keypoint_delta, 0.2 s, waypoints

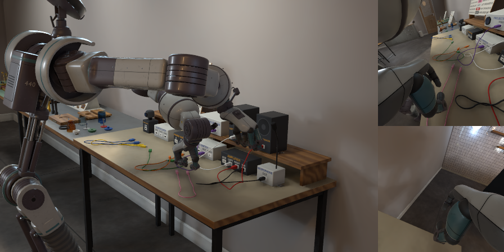R 227 534 1672, 21 97 15, 58 0 -81, 20, tips 24 30 133, 25 86 135, 9 54 93. L 0 675 1851, 18 96 20, 74 0 -67, 8, tips 24 -38 134, 26 -78 135, 8 -55 93. Base. Camera 1571, 0 26 97, 100 0 0

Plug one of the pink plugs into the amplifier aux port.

R500500500503500497497500504t500500500i500500500m500500499 L509502529491498522483497510t500500499i500501500m500500500 B500500500
